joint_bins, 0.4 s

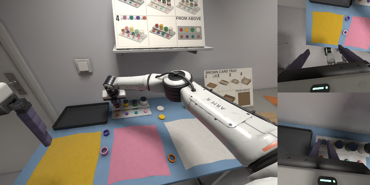R joints 94 9 -110 52 -103 62 65, 719 -131 50, 48 -13 -87, -26 -97 0, 29. L joints 123 45 -98 107 -63 98 -117, 398 189 240, 0 0 -100, 0 -100 0, 128. Torso joints 299. Base. Head -25 32. Camera 151 -38 490, 77 -36 -53, -42 -91 0

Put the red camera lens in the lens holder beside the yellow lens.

126 127 127 127 127 126 129 2 128 128 128 128 128 128 128 255 128 128 128 128 128 128
